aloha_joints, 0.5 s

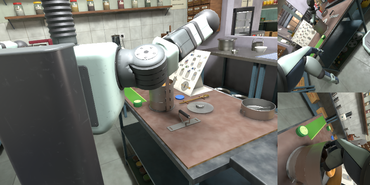R joints 118 44 51 114 43 22 -56, 530 -199 914, 10 -20 -98, 90 43 0, 40, tips 12 4 104, 12 75 105, 6 38 53, -9 36 47. L joints 135 74 46 105 53 -33 -117, 438 310 970, 0 -2 -100, -38 92 -2, 81, tips 13 10 103, 20 -89 104, 5 -89 105, -8 -34 56. Torso joints 719. Base. Camera -398 -259 1268, 91 16 -37, 13 -99 -9
[2.365, 1.283, 0.800, 1.841, 0.922, -0.577, -2.036, 1.00, 0.013, 0.010, 0.103, 0.020, -0.089, 0.104, 0.005, -0.089, 0.105, -0.008, -0.034, 0.056, 2.054, 0.769, 0.895, 1.990, 0.752, 0.385, -0.982, 0.49, 0.012, 0.004, 0.104, 0.012, 0.075, 0.105, 0.006, 0.038, 0.053, -0.009, 0.036, 0.047, 0.719, 0.000, 0.000, 0.000]

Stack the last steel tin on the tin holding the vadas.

[2.366, 1.284, 0.800, 1.842, 0.923, -0.577, -2.036, 1.00, 0.013, 0.011, 0.103, 0.020, -0.089, 0.105, 0.005, -0.090, 0.105, -0.008, -0.034, 0.056, 2.124, 0.787, 0.944, 2.018, 0.845, 0.327, -0.941, 0.48, 0.013, 0.004, 0.104, 0.012, 0.075, 0.105, 0.006, 0.037, 0.061, -0.009, 0.034, 0.055, 0.719, 0.000, 0.000, 0.000]
